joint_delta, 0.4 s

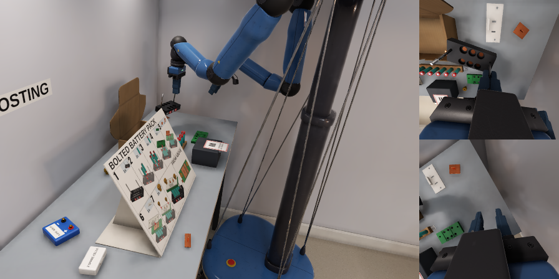R joints 5 -11 123 0 -87 0, 448 -251 184, 42 -4 -91, -9 -100 0, 30. L joints -28 32 75 -1 -106 35, 555 -38 210, 1 1 -100, 12 -99 -1, 6. Torso joints 804. Base. Camera -169 1193 652, 35 -83 -44, -90 -43 10

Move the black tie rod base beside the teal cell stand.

R501500500501500499500 L488489365543582482495 B500500500
